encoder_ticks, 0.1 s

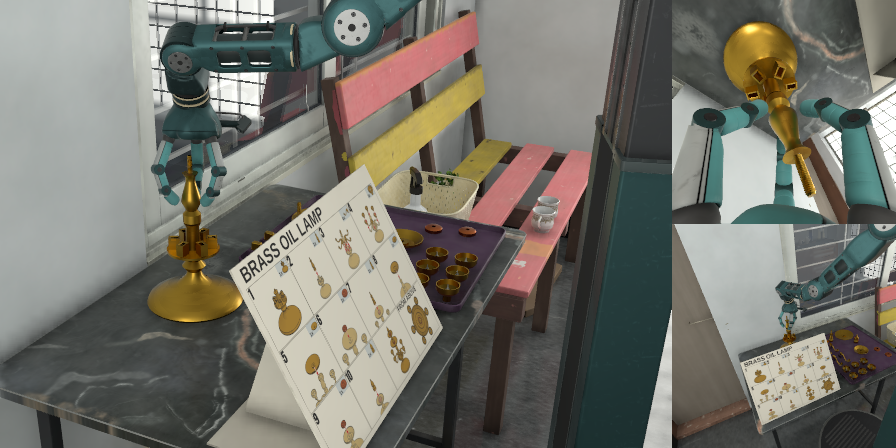R joints -2 40 46 -23 -85 -92, 584 14 193, -3 29 -96, -9 95 29, 41, tips 0 -29 153, 25 14 153, -25 14 152. Torso joints 811. Base. Camera 201 1290 718, 10 -91 -40, -99 -12 3
2029,2503,2573,1785,1079,1001,41,0,-29,153,25,14,153,-25,14,152,811,0,0,2048

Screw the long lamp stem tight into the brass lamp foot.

2028,2499,2581,1820,1204,684,42,0,-30,152,25,15,152,-25,14,152,811,0,0,2048
